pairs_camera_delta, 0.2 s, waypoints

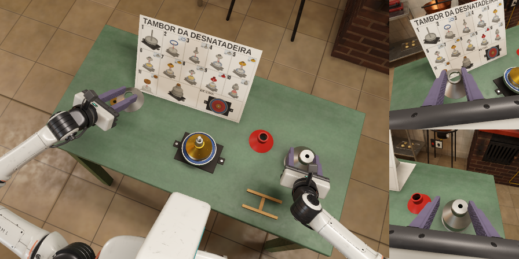R 348 85 1120, 24 -46 86, 95 31 -10, 70. L -211 -110 1103, 49 -39 78, 79 57 -21, 36. Camera 1210, 0 -36 -93

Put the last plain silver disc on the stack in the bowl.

R: position x=+18 y=+4 z=+6 rotation rx=-0.5 ry=+2.2 rz=+4.5 | L: position x=+53 y=+27 z=-10 rotation rx=+0.0 ry=-2.3 rz=-6.1 grip=-10
